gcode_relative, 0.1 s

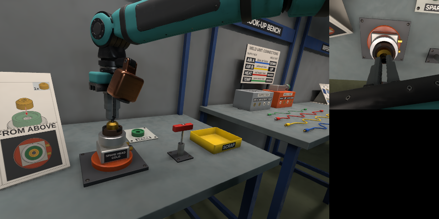R 472 432 164, 0 -1 -100, 55 -83 0, 11. Camera -12 402 306, 94 -25 -24, -24 -97 7

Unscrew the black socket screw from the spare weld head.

G91 G1 X0.1 Y0.1 Z-1.2 A0.0 B0.0 C0.0 S49.9
